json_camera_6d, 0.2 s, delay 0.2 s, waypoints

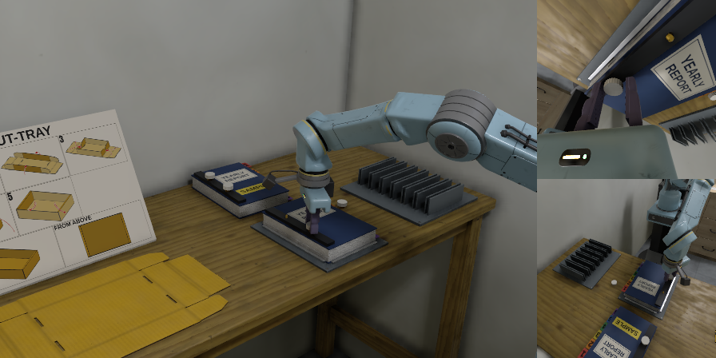R 90 88 1429, -4 91 41, -16 -41 90, 31. Base. Camera 1531, 3 -91 -41
{"arm": {"position": [0.090, 0.088, 1.429], "rotation": [-0.986, 0.035, -0.163, -0.163, -0.409, 0.898], "gripper": 0.031}, "base": [0.000, 0.000, 0.000]}

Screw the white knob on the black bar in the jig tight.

{"arm": {"position": [0.078, 0.091, 1.422], "rotation": [-0.482, 0.346, -0.805, -0.876, -0.219, 0.431], "gripper": 0.031}, "base": [0.000, 0.000, 0.000]}
